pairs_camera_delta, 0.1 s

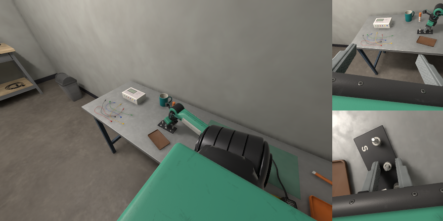R 16 104 944, -24 51 82, 76 -43 49, 29. L -442 80 245, 23 -32 92, 85 53 -3, 110. Camera 727, 0 -75 -66

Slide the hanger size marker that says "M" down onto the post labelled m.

R: position x=+0 y=-9 z=-8 | L: position x=+0 y=+0 z=+0 rotation rx=+0.1 ry=+0.0 rz=+0.0
